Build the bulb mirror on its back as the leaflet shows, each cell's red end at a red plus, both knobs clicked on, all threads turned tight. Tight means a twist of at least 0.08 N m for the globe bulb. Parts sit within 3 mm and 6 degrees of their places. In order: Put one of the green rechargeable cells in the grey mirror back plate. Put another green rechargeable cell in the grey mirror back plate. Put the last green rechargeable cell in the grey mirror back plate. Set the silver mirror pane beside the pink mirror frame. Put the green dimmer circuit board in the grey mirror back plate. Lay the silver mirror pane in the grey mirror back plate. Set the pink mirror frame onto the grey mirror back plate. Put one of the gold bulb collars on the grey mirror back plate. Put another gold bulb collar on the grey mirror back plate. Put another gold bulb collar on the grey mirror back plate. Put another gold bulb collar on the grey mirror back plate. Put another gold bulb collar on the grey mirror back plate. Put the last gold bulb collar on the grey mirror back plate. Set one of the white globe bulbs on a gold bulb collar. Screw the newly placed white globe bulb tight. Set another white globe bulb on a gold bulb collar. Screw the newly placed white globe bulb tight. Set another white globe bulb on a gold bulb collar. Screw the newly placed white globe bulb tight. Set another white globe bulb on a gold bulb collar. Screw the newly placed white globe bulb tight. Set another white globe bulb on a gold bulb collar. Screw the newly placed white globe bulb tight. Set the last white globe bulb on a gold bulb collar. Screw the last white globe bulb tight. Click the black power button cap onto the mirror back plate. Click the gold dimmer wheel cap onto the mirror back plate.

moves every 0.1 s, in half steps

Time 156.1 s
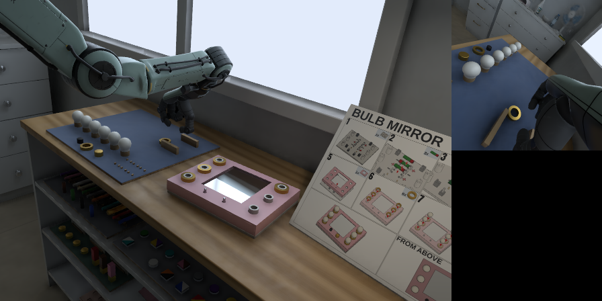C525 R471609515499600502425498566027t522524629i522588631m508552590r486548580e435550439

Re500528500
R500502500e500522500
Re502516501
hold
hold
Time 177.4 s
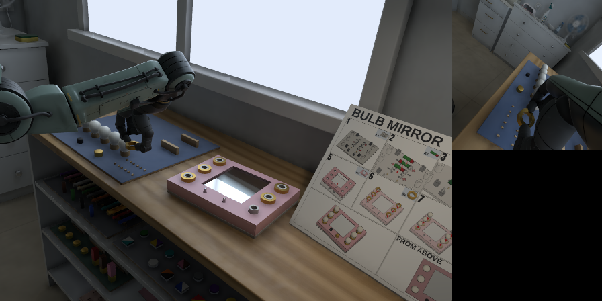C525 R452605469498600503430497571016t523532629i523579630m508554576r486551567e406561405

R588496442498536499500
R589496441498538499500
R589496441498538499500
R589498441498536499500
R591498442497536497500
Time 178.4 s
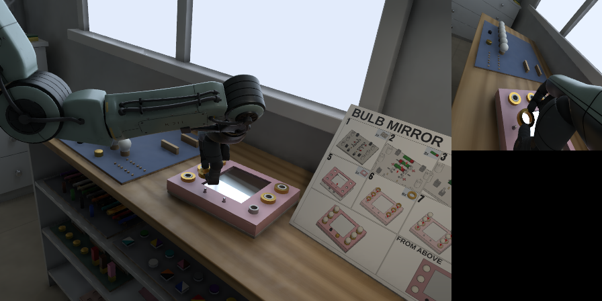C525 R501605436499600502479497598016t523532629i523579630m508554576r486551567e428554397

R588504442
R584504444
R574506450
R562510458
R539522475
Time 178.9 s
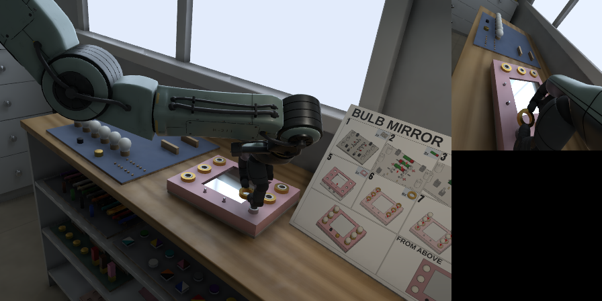C525 R523607422499600503479497598016t523532629i523579630m508554576r486551567e450540391

R516530490
R503520500
R502504501498500499500
hold
hold
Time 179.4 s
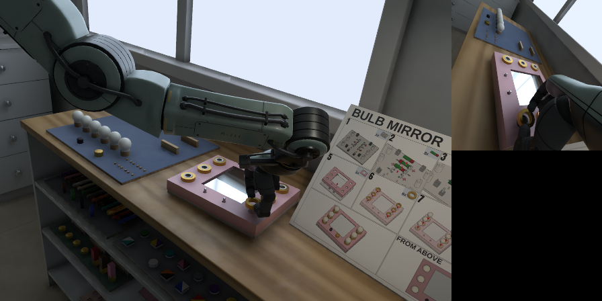C525 R525611420499600502479498598016t523532629i523579630m508554576r486551567e453537391

R500504500497500497500
R502506501
R499506502496500499500
R499506502
R499504504500500500500
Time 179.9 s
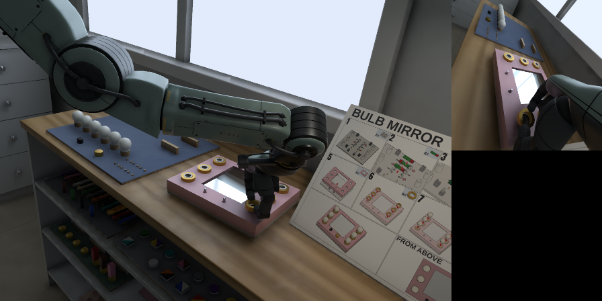C525 R525613421501600499479501598016t523532629i523579630m508554576r486551567e452538392

R502502504
R503502503
R506502502t499506497i502491497
R506502499
R501502496
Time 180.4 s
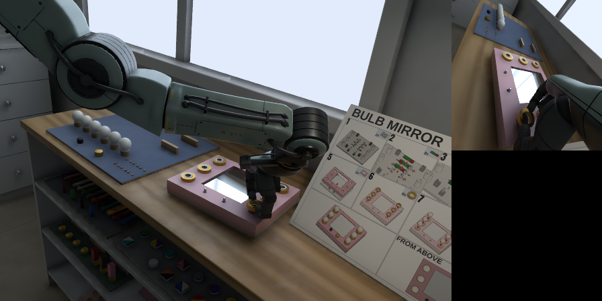C525 R526613421501600500479500598015t522532629i524579630m508554576r486551567e454536392

R498502493
R497502495
R496502499
R494502501
R497502503
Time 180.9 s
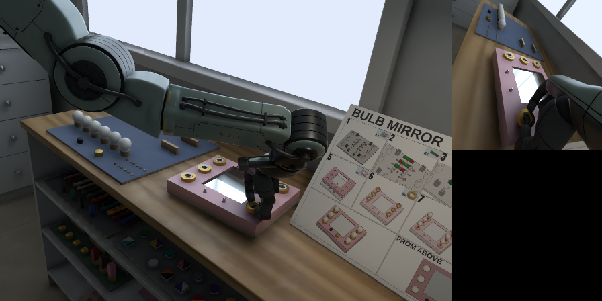C525 R525613420501600500479500598015t521532629i524579631m508554576r486551567e453537392

R500502503
R502504501
R502506501
R502506501
R500504500
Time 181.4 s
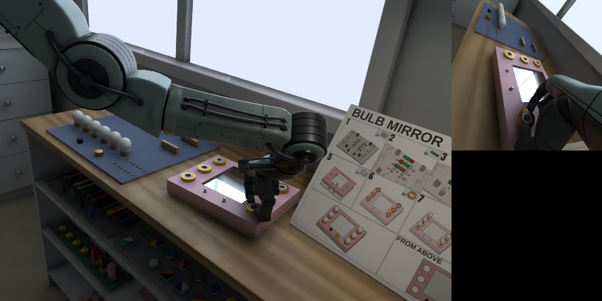C525 R526615421500600500479500598015t522532629i524579631m508554576r486551567e454536392

hold
hold
Rt501504498i501493497
Rt500501499i500498499
Rt500499500i500501500
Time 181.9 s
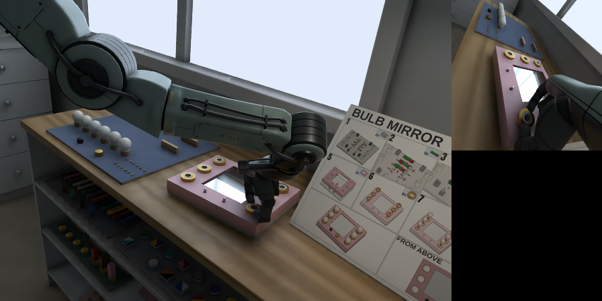C525 R526615421501600500479500598016t522532629i524580631m508554576r486551567e454536392

R500500500
Rt500499500
Rt500499500i500501500
Rt500496500i500503500
Rt500492501i499508500m500499504r500499504
Rt500494500i498508500m500500507r500499506
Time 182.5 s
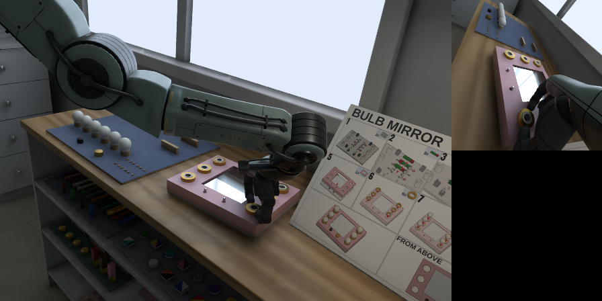C525 R526615421501600500479500598023t522527629i524584630m508554577r486551568e454536392

Rt500498500i498507500m500500507r500499507
R500498500t500501499i498504500m500500507r500499507
R500484500m500499506r500499506
R500466500i500499500m500499505r500499504
R500456500i500497500r500499502
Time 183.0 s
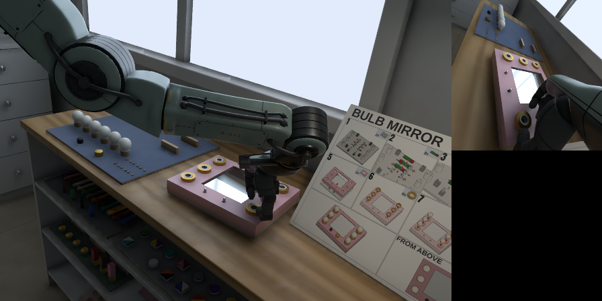C525 R526611421501600500479500598028t522525629i522591630m508553588r487549578e452538392

R500456500r500499501
R500472500i500498500
hold
hold
hold
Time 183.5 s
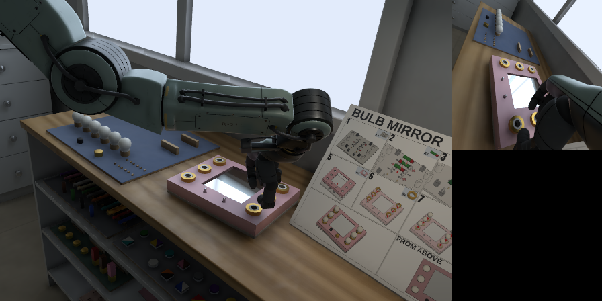C525 R526605421501600500479500598026t522525629i522588630m508552589r487548579e451538392

Rt501498504i500504506m500500505
Rt501489515i501516517m499502525
Rt502474519i505529518m498526549
Rt500467513i507530510m500564552
Rt498474504i506516503m501562533
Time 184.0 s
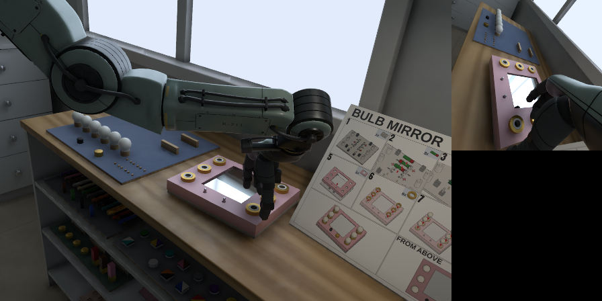C525 R526605421501600500479500598093t523495648i527621649m506594647r487548579e452538392

Rt496487500i504504501m502541511
Ri503502499m501520500
hold
hold
hold
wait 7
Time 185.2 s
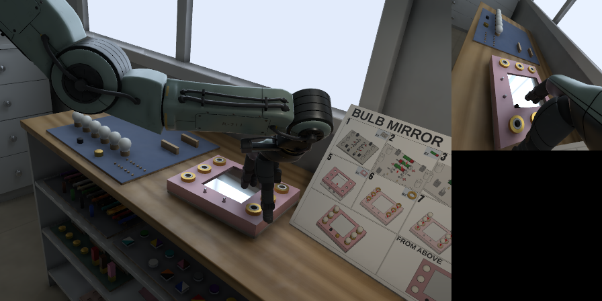C525 R526605421501600500479500598115t519487648i531620651m508626650r487548579e452538392

R496500502t500503501i500503499m500499500
R486498511500504500500t500508501i500500499m500496500
R471498523500508500500t500511501i500496499m500492500
R458498533500510500500t500511500i500494499m500490500
R448498542500512500500t500510499i500494498m500489500
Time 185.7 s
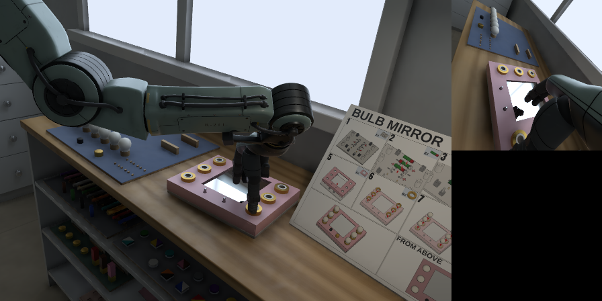C525 R518604426501600500485500599095t519500649i530613651m508616650r487548579e444545393

R436498551500514500500t500510500i500494499m500489500
R428496557502518501500t500511500i500492500m500489500
R422496561502518501500t500511500i500491500m500489500
R421496562500518500500t500511500i500489500m500490500
R420496564502518501500t500510500i500489500m500490500
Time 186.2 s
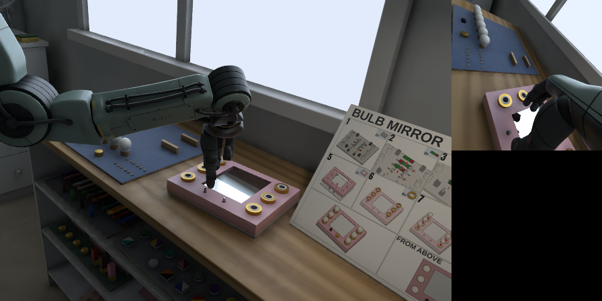C525 R498603443501600499502501600064t519517649i530600650m508599650r487548579e421557397

R420496564502518501500t500502500i500489500m500489500
R421496562502518501500t500501500i500495500m500495500
R421496562502520501500t500502500i500495500m500496500
R421496562502520501500
R421496562502518501500t500499500i500499500m501500500
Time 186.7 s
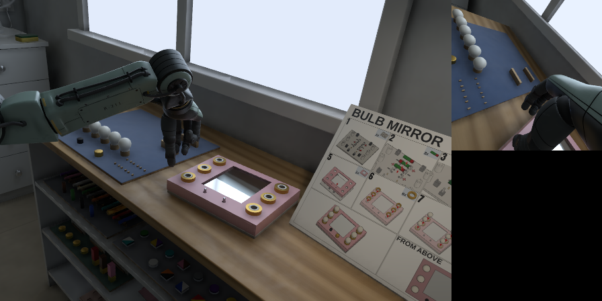C525 R476602461500600499521501598050t519521649i530590650m508590650r487548579e399563398

R421496562502518501500t500504500i500498500m500497500
R420496564502518501500t500501500i501500500m500499500
R421496562501518498500t500503500i500498500
R423494561501518498500t500501500i500501500
R425494558502516501500
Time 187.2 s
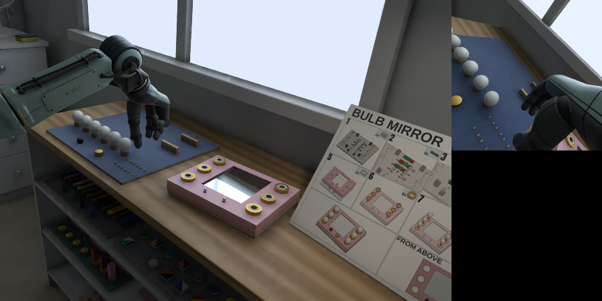C525 R453600478501600499538501592047t519523649i531589650m508589650r487548579e385564393

R430496554503516503500i500501500
R441496547502514501500
R453498536502510501500
R474500520502506501500
R492500507
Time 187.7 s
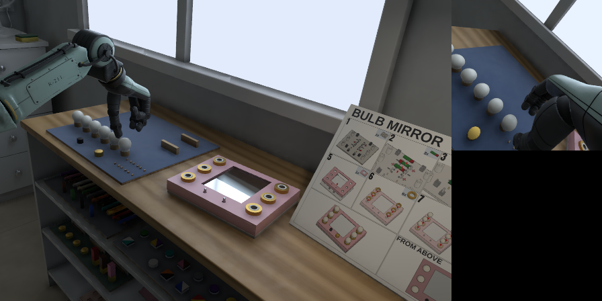C525 R441600488500600499548500588048t520523649i531590650m508589650r487548579e383564391

hold
hold
R491516508
R483532517
R486542514
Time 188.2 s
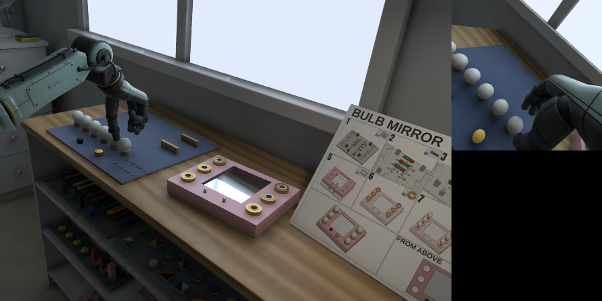C525 R439604490500600500548501588048t519523649i531590650m508589650r487548579e383564391

R492546507
R496540502
R499526502t500499500
R500512500
R500504500
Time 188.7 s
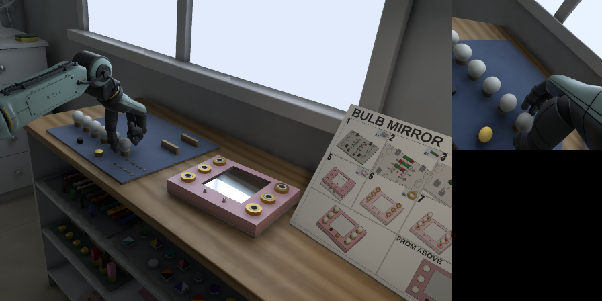C525 R438612491500600500548500588048t519522649i531590650m508589650r487548579e383564390

hold
Rt500502500i500498500m500499500
Rt500505500i500495500m500495500
Ri500495500
Rt500504500i500495500m500495500
Rt500504500i500495500m500495500
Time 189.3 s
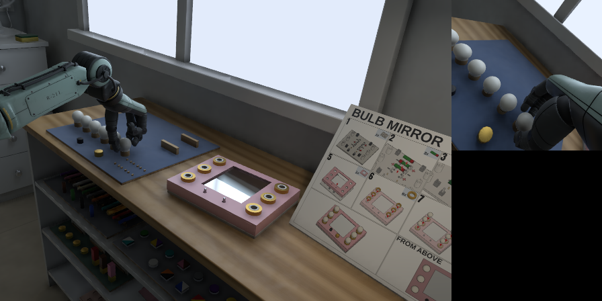C525 R438612491500600500548500588038t520527649i531584650m508584650r487548579e383564390

Rt500504500i500495500m500495500
Rt500504500i500495500m500495500
Rt500504500i500495500m500495500
Rt500501500i500495500m500495500
Ri500499500m500499500
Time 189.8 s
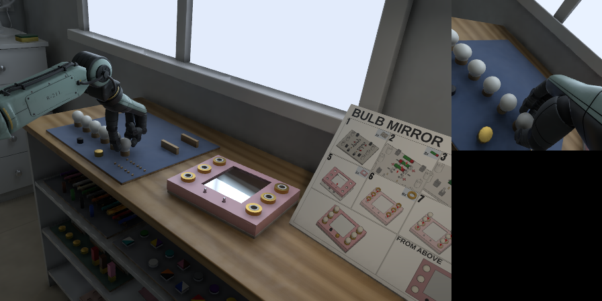C525 R438612491500600500548500588029t520530649i531578650m508578650r487548579e383564390

Rt500507499i500498499m500498499
Rt501513497i499496498m500497498r500500497
Rt501516496i499494498m500494497r500500496
hold
Ri499492499m500492498r500500497
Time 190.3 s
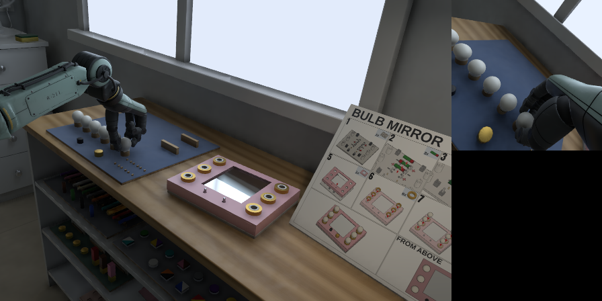C525 R438612491500600500548500588026t520533648i531577650m508578649r487548576e383564390

Ri499492498r500500497
Rr500500497
R500496500r500501497
R500484500r500501497
R503472500501498498500
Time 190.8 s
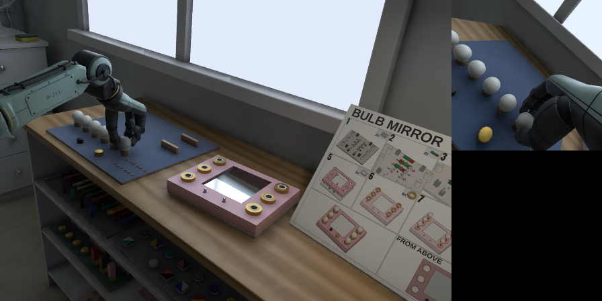C525 R438611491500600500548500588026t520532648i531576650m508578650r487549571e383564390

R513462490501488498500i499494498r500501497
R526460477500478500500
R539466467499472502500
R547478461499466502500r500502499
R548486459500464500500
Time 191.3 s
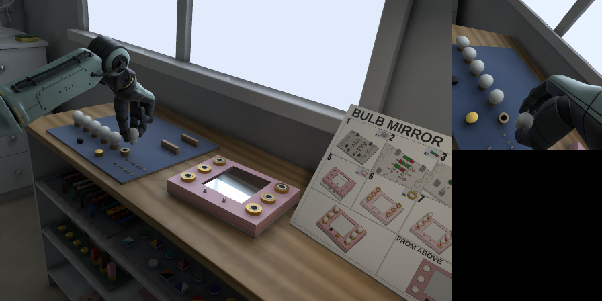C525 R446601484500600500527500596026t520532648i531577650m508578650r487551568e385564393

R548488459500464500500
R548490457497464500500
R550490458497466500500
R551490459499466502500
R550492458499464502500
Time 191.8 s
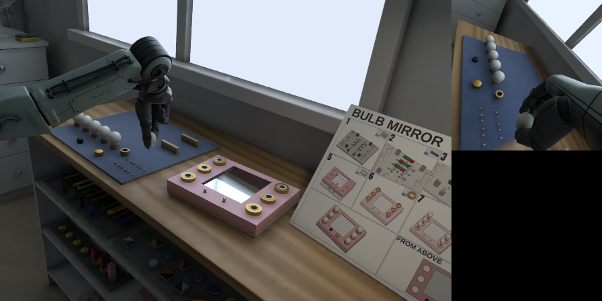C525 R460598472500600501493499600026t520532648i531577650m508578650r487552568e396563399

R550492458497464500500
R550492458497464500500
R548494459497466500500
R548496459497466500500
R548496459497466500500
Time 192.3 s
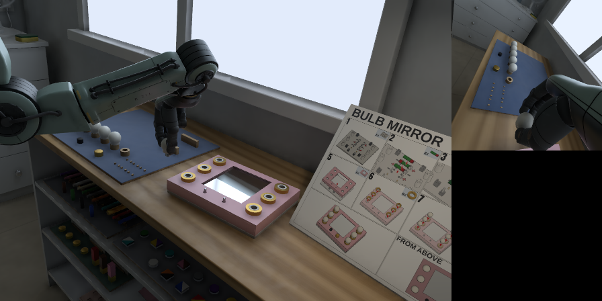C525 R474597461500600501459500591026t520532648i531577650m508578650r487552568e413559403

R546496462500468500500
R528498479500480500500
R508498493
hold
hold
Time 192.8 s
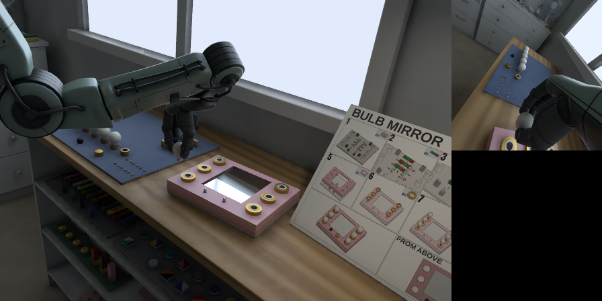C525 R480596455500600501445499584026t520532648i531577650m508578650r487552568e422556405

hold
hold
R500502500e500494500
Re497490500
R499502502e497484500
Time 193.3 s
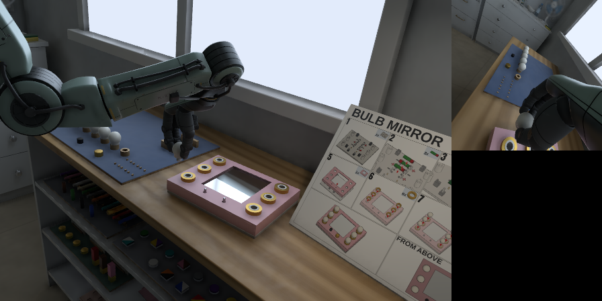C525 R480596455500600501445500584026t520532648i531577650m508578650r487552568e421555405

Re497480500
Re496474499
Re496468499
Re496464499
Re496462499
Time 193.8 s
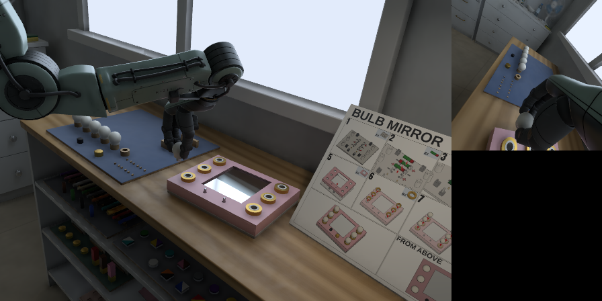C525 R480596455500600500445500584026t520532648i531577650m508578650r487552568e420547404

Re497462500
Re498464499
Re498468499
R500498500e500474500
Re500480500
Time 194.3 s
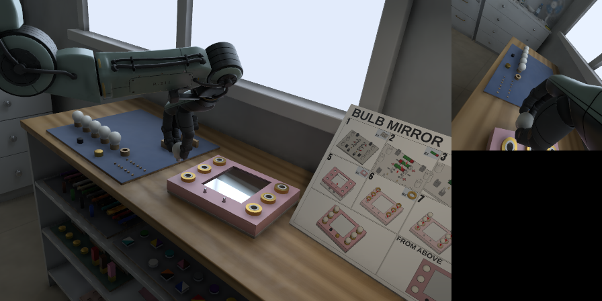C525 R480596456500600501445499584026t520532648i531577650m508578650r487552568e420538404

hold
Rt502514497i499494499m499492497e500492500
hold
hold
hold
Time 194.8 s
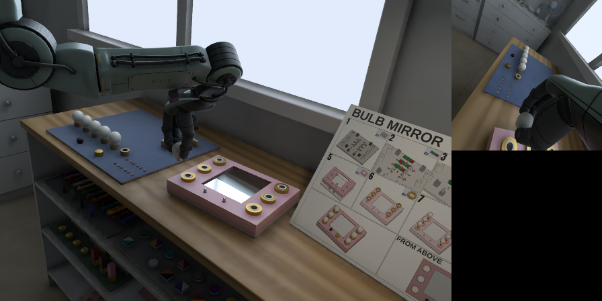C525 R480596455500600501446500584026t521532649i531577650m508577650r487552568e420535404

hold
R521498481498486499500
R538502466497472500500
R533516472499478502500
R516528487500488500500
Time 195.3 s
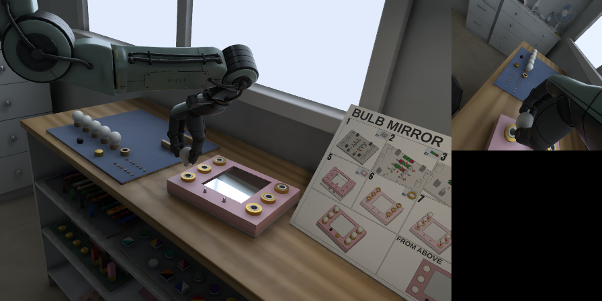C525 R485598450500600500434500576026t521532649i531577650m508577650r487552568e428532405

R504520495
hold
hold
Rt500514497
hold
